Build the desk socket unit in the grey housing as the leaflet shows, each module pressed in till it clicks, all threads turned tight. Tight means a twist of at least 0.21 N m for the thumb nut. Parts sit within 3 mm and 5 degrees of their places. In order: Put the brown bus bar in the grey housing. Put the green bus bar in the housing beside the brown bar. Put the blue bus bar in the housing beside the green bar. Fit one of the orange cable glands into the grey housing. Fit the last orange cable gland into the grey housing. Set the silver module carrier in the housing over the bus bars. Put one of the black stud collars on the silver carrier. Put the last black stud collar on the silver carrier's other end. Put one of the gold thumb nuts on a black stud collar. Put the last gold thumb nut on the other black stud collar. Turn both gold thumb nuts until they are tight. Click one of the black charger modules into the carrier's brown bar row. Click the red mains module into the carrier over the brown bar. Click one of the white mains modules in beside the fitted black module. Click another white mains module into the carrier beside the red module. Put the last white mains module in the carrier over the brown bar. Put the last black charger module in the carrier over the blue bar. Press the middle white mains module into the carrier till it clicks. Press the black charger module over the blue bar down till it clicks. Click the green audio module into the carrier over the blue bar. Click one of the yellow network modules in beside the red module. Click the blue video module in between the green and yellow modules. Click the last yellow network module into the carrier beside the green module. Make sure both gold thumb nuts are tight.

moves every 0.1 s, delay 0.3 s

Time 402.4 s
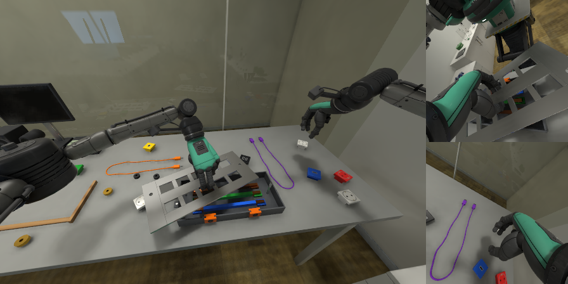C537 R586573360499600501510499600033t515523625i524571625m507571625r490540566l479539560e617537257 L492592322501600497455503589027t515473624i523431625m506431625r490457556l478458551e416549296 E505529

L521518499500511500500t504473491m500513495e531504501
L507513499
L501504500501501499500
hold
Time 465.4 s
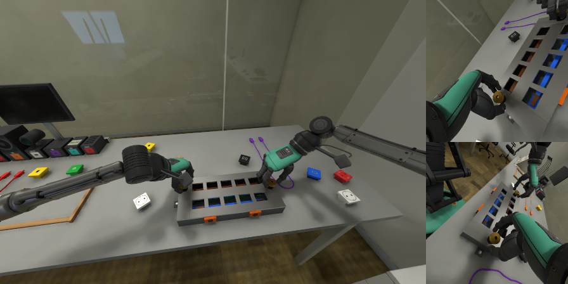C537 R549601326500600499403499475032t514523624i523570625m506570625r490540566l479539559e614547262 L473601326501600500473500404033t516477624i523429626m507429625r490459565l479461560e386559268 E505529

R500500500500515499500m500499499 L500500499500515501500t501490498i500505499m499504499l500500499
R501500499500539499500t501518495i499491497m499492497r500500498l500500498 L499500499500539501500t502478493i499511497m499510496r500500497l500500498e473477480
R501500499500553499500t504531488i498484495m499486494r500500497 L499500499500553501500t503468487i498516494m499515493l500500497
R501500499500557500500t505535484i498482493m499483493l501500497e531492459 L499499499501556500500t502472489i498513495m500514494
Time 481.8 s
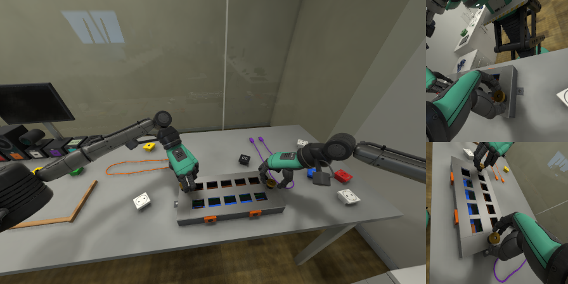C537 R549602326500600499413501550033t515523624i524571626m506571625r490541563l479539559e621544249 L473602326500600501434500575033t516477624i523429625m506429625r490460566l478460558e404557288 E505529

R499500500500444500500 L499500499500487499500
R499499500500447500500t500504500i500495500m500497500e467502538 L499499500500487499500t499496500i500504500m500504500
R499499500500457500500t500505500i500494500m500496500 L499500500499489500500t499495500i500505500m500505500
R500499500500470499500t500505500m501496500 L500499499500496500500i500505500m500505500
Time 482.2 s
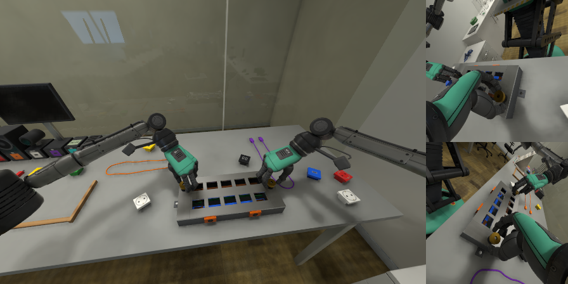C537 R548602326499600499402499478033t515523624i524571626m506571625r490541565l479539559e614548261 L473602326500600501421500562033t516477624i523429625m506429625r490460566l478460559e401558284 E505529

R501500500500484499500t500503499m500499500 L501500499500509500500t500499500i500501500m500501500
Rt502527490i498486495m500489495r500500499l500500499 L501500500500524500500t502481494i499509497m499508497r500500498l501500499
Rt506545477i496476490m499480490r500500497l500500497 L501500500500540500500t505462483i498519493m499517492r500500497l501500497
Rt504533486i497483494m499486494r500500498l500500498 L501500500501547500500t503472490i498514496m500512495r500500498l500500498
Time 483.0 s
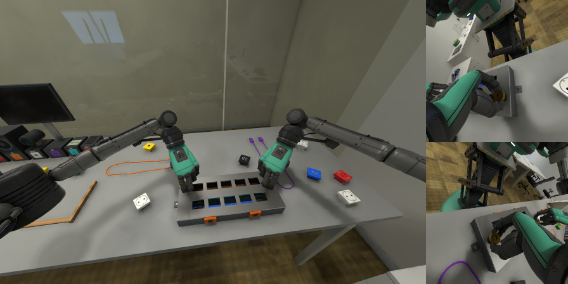C537 R548602326499600499429499429020t514530623i524565625m506565624r490541563l478539557e602549274 L473602326501600500455500589020t516470624i524434625m506436624r490460564l478461557e408559289 E505529

Rt501496500i500503500m500504500 L500500500500486500500t500504500i500497500m500496500e490496495
Rt500498500m500502500 L499500500500471500500
Ri500503500 L499499499500455500500t500501500
Ri500502500r500500501 L499500499499444499500
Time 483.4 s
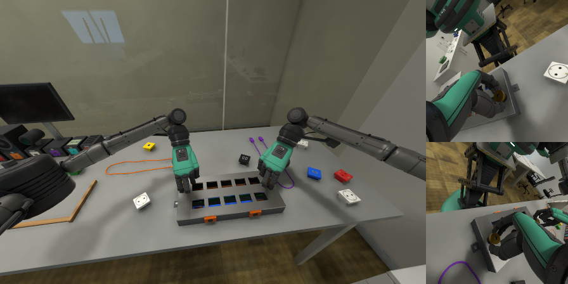C538 R548602326499600499429499429029t515525624i524568626m506569625r490541565l478539559e602548274 L473602326501600500470500596029t515476625i524431625m506432625r490460566l478461559e412556293 E505529

Ri500501500 L499499499499438499500
L500499499500437499500l501500500
L500499499500439499500
L501499499500441499500
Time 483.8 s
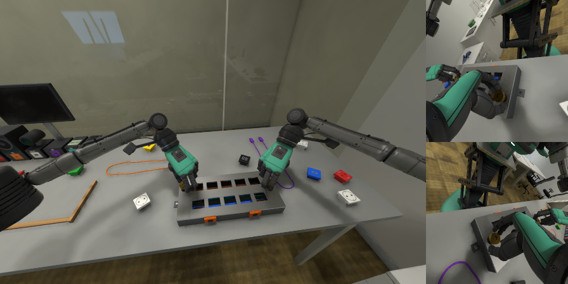C537 R548602326499600499429499429033t515523624i524571626m506570625r490541566l478539559e602548274 L473602326500600500418500558033t515477624i524429625m506429625r490460566l478461559e401557285 E505529

L501499499500446499500
L501499499500450499500
L501499499500451499500
L502499499500450499500e501516494
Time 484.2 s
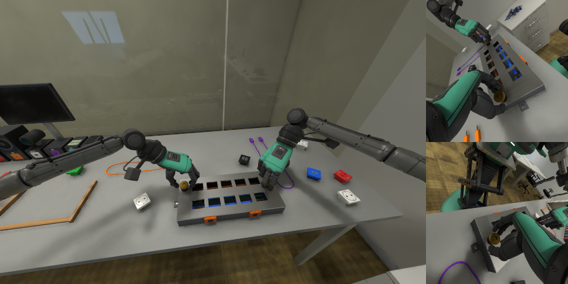C537 R548602326499600499429499429033t515523624i524571626m506570625r490541566l478539559e602548274 L473602326499600500403499477033t515477624i524429625m506429625r490460566l479461559e386554271 E505529

L501499499500448499500
L500500500500443500500
Rt500504500i500495500m500497501 L500499501500442500500t500496500i500503500m500503500
Rt500505500i500494500m500496501 L501499501500451500500t500494500i500505500m500505500
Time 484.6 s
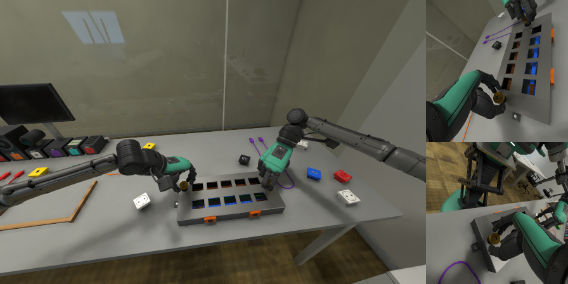C537 R548602326499600499429499429033t515523624i524571626m506570625r490541566l478539559e602549274 L473602326501600500440500420033t515477624i524429625m506429625r490460566l479461559e383554266 E505529

R500500500t500505500i500494500m500495500 L501499500500464501500i500505500
Rt500505500i499495500m500494500 L500500499500481501500t500499500i500505500m500505500
Rt501513497i499492498m500493498r500500499 L500500499500493501500t501498499i500501500m500501500
Rt504536485i497481493m499483492r500500497l501500498 Lt503472490i498511496m499512495r500500498l500500499
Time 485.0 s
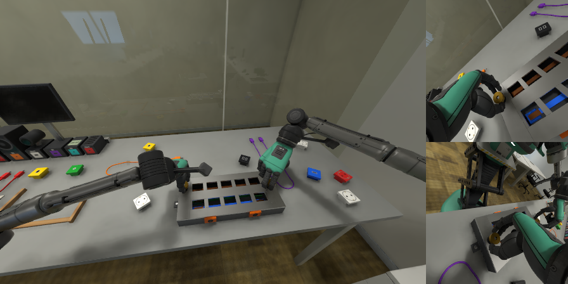C537 R548602326499600499429499429026t515527624i524567626m506568626r490541566l478539559e602548274 L473602326502600501508500400027t515474625i524433625m506433625r490460566l479461559e392565273 E505529

R500500500500504500500t508552468i496471487m499474485 L500500500499504501500t507452475i497522491m499523488r500500497l500500497
R500500500500519500500t507548472i496474488m499477487r500500497l501501497 L500500500499518501500t510444462i496529486m499529483
R500500499500535500500t506542478i497475490m500480490r500500497e524498477 L500499500500532500500r500500497l501499497
R500500499500544500500t503534484i500477492m503486494l501500498 L499499500501540500500t509445462m498531482r500500497
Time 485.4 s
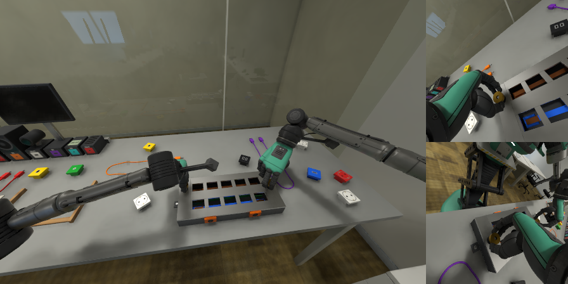C537 R548602326499600499429499430020t514529624i524565626m506564625r490541564l479539558e602549274 L474602326501600501519501402021t515471624i524436625m506434625r490460565l479461559e397568276 E505529

R500500499500546500500t503531487i499479493m505488496r500500497l500500498 L498499501501542500500t506448466i496525488m500528485l501499498
R500500499500546500500t502530487i499481494m503488495l500500498 L498499501500543500500t502452471i497523489m501524487r500500497l500500498
R501500498500546500500t504527490i497485495m501489496r499500497l500500498 L499499500500540500500t498458477i497519492m501520490l500500498
R501500499500546500500t505521493i497488496m500491496l500501498e520490470 L499499502501532499500t495466483i494509496m501517492r500499497l500500498
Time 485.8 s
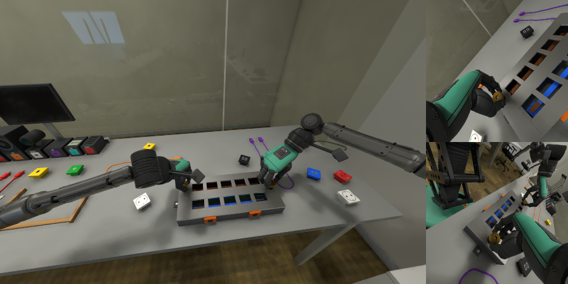C537 R548602327500600499404500471019t515530624i524565626m504563624r491541561l479540555e609548267 L474602326500600500475500403016t521469623i523438624m504437624r490460561l479460555e389563270 E505529

R500500499500543500500t507515495i497491497m500492497r500501497l500501498 L499499503501523499500t492474489i493503499m501515494r500499497l500499498
R500500500500534501500t508511497i497493498m500494498r500501498l500501498 L498499504501513499500t491482493i497500500m498513495l500499498
R500500500500524501500 Lt490490497i499498501m501509497r500499498l500499498
R500500500500513500500t510519495i497490497m500490497r500502499 Lt490491497l500499499
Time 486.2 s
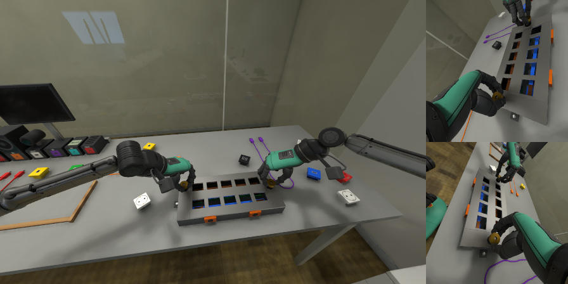C537 R548602326500600499406500534020t510530624i525564626m506565625r490540558l479541553e619546254 L474602325501600500431500427014t520467623i525443623m506434625r490459558l479460553e384557265 E505529

Rt511531489i497484495m499484494r500502500 Lt491487496i499501500m501512496r499499499
Rt508538482i497480492m499479490 Lt493478492i498506498m500515494r499498500
Rt507538482 Lt495470488i498510497m500518492
R501500502500503499500t506535484m500480491 L498500504500502501500t496467485i498511496m500519491r500499500
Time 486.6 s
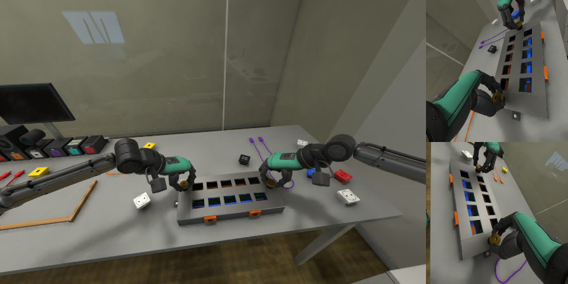C537 R548602326499600499419499559021t515529624i524564626m506566626r490542556l478541551e622544249 L474602325501600500426501433018t517470624i524439624m506434625r490458556l478458551e383556265 E505529

R501500501500513499500i496482493r499500499 L498500505501512501500i498510496
R501501501500523499500t506532487i496484494m499482493 L498500505501522500500t496470487i498508497m499518492
R501501501500525500500t506527489i497486495m498485494l500501500 L497499505501524500500t495471487i498506497m498517492
R502500502500521500500t507523492i498489496m499486495 L498499506501520500500t495473489i498505498m499515494
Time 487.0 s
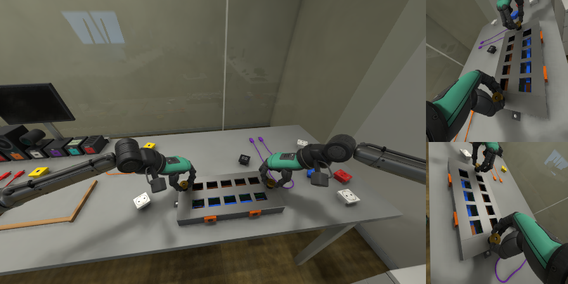C537 R548602326499600499421500562019t515530624i525563625m507566626r490543557l478541551e622544249 L474602325501600500424500435017t516469624i524441624m507434625r490457556l478458551e383556265 E505529

R502500502500513500500t508519494i498491497m500488496 L499499506501512500500t494476490m500514494
Rt508517495i498492497m500488496 L499499506m500516492
Rt509516496i498493498m499489496 Lt493475490m499516493
R502501502t509515496m499487496
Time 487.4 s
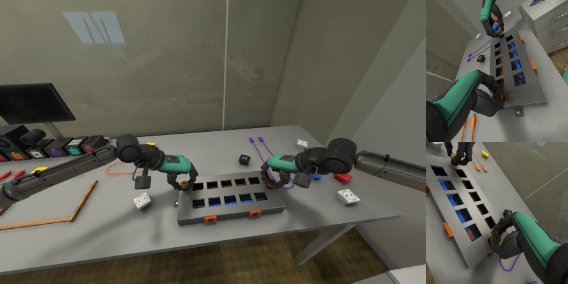C537 R548602326499600500443500582020t512530624i525562625m506567626r489543556l478542551e623544247 L474602325501600500408501460017t517469624i524440624m506434625r490457556l478458551e384556267 E505529

Rt509522493i497490497m499485494 L499499506501503500500t494470487i498508497m499518492
Rt508522492i497489496m500485494 L499500506501513500500
L499500506501522500500t494470487i499509497m500519491
Rt508521493 L499499507501524500500t494468486m500520491
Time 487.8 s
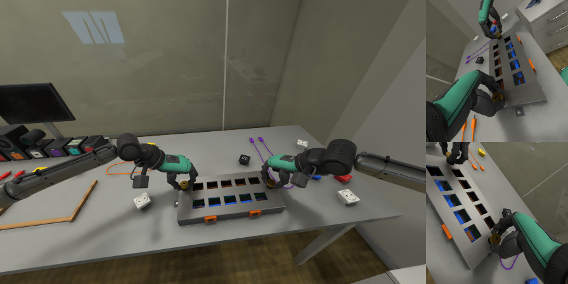C537 R548602326499600500444499583020t514530624i525563625m505567626r489543556l478542551e623544247 L474602325501600500408501462017t517469624i524440624m505434625r490457556l478458551e384557267 E505529

Rt508523492i497488496m500484494 L500499507501521500500t494467485i498510497m500520490
Rt508525491i497487496m500484493 L500499506501512500500t493467485i498509497
Lt492469485i498508497
Rt509525491 Lt491470486i498507497m501518491
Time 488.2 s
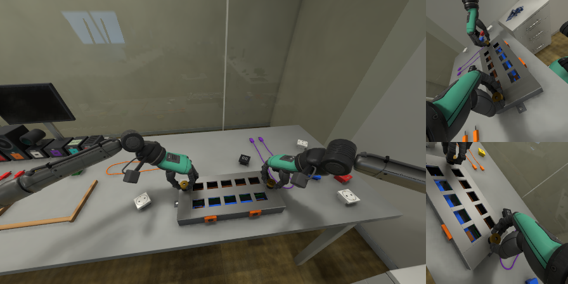C537 R548602326499600500444499583020t514530624i525563625m506567626r489543556l478542551e623544247 L473602325500600500401500489016t517469624i524441624m505435625r490457556l478458551e387558270 E505529

Rt509524491 Lt490472488i498506498
Rt509523492i496488496m500485494 L501499507501503499500e502498504
Rt508522492i496489496 L501499507501513500500e508500510
Rt508521493m500486494 L501499507501523500500t489473488m502518492e513503515
L501500507501525500500
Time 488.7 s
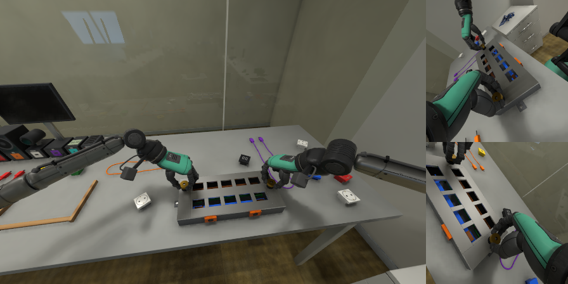C537 R548602326499600500444500583020t514530624i525563626m506567626r489543556l478542551e623544247 L473602325500600500400500496016t518469624i523440624m504435625r490457556l478458551e388559271 E505529

Rt509521493 L501500507501521499500t489474488i499506498m501517492
L502499506501512499500t489474489i499505498m499514493
Rt509523492i497488496m500485494 L502499506t489475490m499514494
L502499506501502500500t488473488m499517492
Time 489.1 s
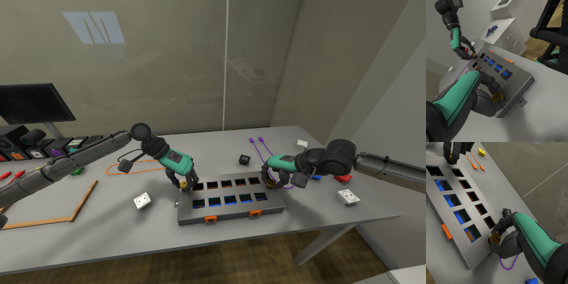C537 R548602326499600500444500583020t514530624i524563625m506567626r489543556l478542551e623544247 L473602325500600500403500523017t518469624i524440624m507434625r490457556l478458551e392560275 E505529

Lt489469486i498509497m499519491
Lt490467484i498511496m499521490
L503499505501503499500t491463481i497513495m499523488
L503499505501513500500i497512496m499523489
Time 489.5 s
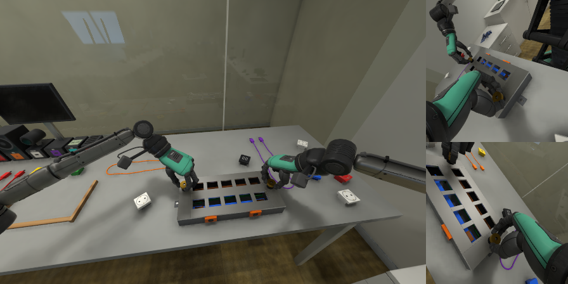C537 R548602326499600500444500583020t515530624i525563625m506566626r489543556l478542551e623544247 L473602325500600500405500530018t518469624i524439624m507434625r490457556l478458551e394560277 E505529

L503499505501523500500i497511496m497522489
L504499508501525499500t503464482i497512495m494519492
L504499508501521499500t502467485i498511496m496518493
L505499507501512499500t500470487i498510496m499518493
